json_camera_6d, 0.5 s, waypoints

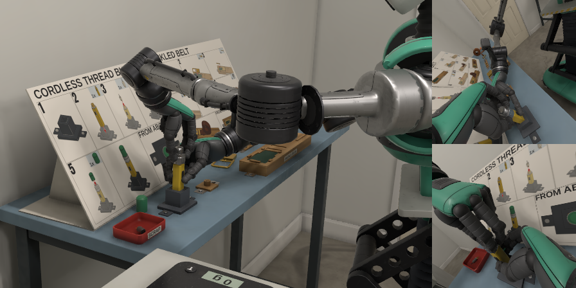R -79 70 1291, -31 67 -68, -94 -12 31, 15, tips 15 32 124, 25 62 126, 6 61 125, -10 43 56, -22 42 51. L -78 21 1269, -4 95 31, -54 24 -81, 19, tips 15 -30 124, 23 -65 125, 6 -64 125, -10 -43 56, -22 -42 51. Camera 530, 3 -95 -31
{"right": {"position": [-0.079, 0.070, 1.291], "rotation": [-0.129, -0.734, -0.667, -0.942, -0.120, 0.314], "gripper": 0.015, "thumb": [0.015, 0.032, 0.124], "index": [0.025, 0.062, 0.126], "middle": [0.006, 0.061, 0.125], "ring": [-0.010, 0.043, 0.056], "little": [-0.022, 0.042, 0.051]}, "left": {"position": [-0.078, 0.021, 1.269], "rotation": [0.843, 0.194, -0.501, -0.536, 0.241, -0.809], "gripper": 0.019, "thumb": [0.015, -0.030, 0.124], "index": [0.023, -0.065, 0.125], "middle": [0.006, -0.064, 0.125], "ring": [-0.010, -0.043, 0.056], "little": [-0.022, -0.042, 0.051]}}

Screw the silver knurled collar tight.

{"right": {"position": [-0.078, 0.070, 1.290], "rotation": [-0.125, -0.734, -0.667, -0.943, -0.120, 0.309], "gripper": 0.001, "thumb": [0.016, 0.058, 0.114], "index": [0.021, 0.045, 0.119], "middle": [0.006, 0.049, 0.120], "ring": [-0.011, 0.043, 0.056], "little": [-0.021, 0.041, 0.052]}, "left": {"position": [-0.078, 0.020, 1.270], "rotation": [0.635, 0.255, -0.729, -0.772, 0.172, -0.612], "gripper": 0.004, "thumb": [0.015, -0.047, 0.119], "index": [0.022, -0.056, 0.122], "middle": [0.006, -0.056, 0.122], "ring": [-0.010, -0.043, 0.056], "little": [-0.022, -0.041, 0.052]}}
